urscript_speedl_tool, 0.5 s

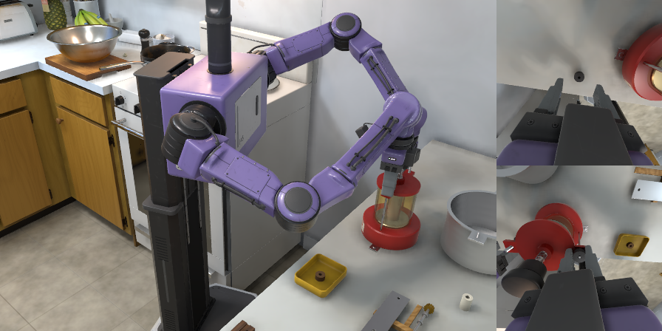R 350 658 1000, 0 100 0, -41 0 -91, 24. L 448 773 1218, 0 100 0, -65 0 -76, 60. Base. Camera 1662, 0 51 86, 100 0 0

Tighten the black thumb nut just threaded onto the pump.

speedl(in_tool([0.001, 0.001, 0.000, 0.00, 0.00, -1.02]), a=5) # right
rq_move(150) # right
speedl(in_tool([0.000, 0.000, 0.000, 0.00, 0.00, 0.00]), a=5) # left
rq_move(92) # left
set_base([0.000, 0.000, 0.000])
